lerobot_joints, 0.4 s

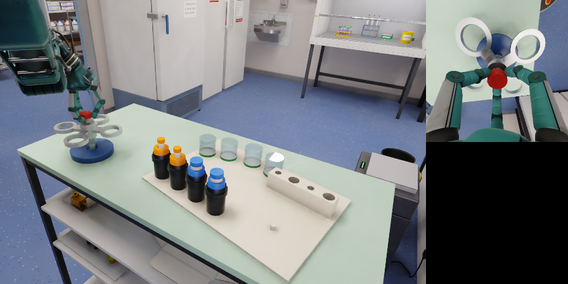R joints -52 46 55 -41 -103 -92, 457 376 141, 0 0 -100, -72 70 0, 30, tips 0 -23 151, 21 12 151, -19 11 152. Torso joints 829. Base. Camera -122 -372 528, 78 39 -48, 46 -89 3
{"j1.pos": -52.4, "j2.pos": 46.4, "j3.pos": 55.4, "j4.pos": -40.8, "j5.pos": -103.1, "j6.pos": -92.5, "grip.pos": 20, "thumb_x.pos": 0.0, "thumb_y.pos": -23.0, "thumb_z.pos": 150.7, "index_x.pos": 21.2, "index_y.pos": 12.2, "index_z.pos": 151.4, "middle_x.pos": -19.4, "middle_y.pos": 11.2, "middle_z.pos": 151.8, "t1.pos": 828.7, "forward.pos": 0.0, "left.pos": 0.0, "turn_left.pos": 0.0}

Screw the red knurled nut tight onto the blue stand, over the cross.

{"j1.pos": -52.3, "j2.pos": 41.1, "j3.pos": 66.0, "j4.pos": -38.9, "j5.pos": -95.1, "j6.pos": -110.5, "grip.pos": 24, "thumb_x.pos": 0.0, "thumb_y.pos": -25.7, "thumb_z.pos": 151.0, "index_x.pos": 23.0, "index_y.pos": 13.7, "index_z.pos": 151.8, "middle_x.pos": -22.5, "middle_y.pos": 12.8, "middle_z.pos": 152.1, "t1.pos": 828.7, "forward.pos": 0.0, "left.pos": 0.0, "turn_left.pos": 0.0}
